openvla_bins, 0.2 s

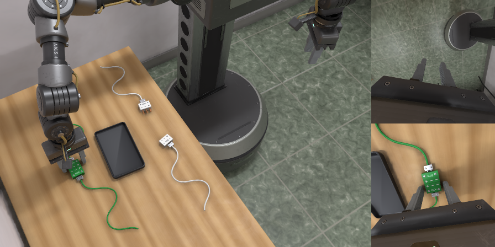R -323 115 1216, -1 58 81, -86 41 -30, 49. L 339 -189 1144, -3 54 84, -9 -84 54, 34. Camera 1928, 3 -54 -84

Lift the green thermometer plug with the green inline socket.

128 128 128 128 128 128 25 128 128 128 128 128 128 78
